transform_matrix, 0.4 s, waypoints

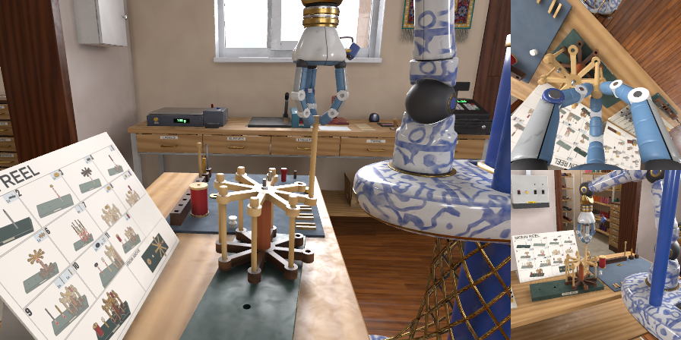R 360 263 319, 1 1 -100, -20 98 1, 10, tips 0 -12 146, 13 7 146, -10 6 145. Base. Camera 419 904 405, 7 -96 -28, -100 -7 0
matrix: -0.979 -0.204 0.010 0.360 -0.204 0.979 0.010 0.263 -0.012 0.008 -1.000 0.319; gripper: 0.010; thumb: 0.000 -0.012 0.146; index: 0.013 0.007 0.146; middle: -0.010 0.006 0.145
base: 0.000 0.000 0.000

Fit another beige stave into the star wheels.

matrix: -0.980 -0.197 0.012 0.360 -0.197 0.980 0.005 0.264 -0.013 0.002 -1.000 0.320; gripper: 0.000; thumb: 0.000 -0.005 0.143; index: 0.002 0.000 0.140; middle: 0.001 0.002 0.140
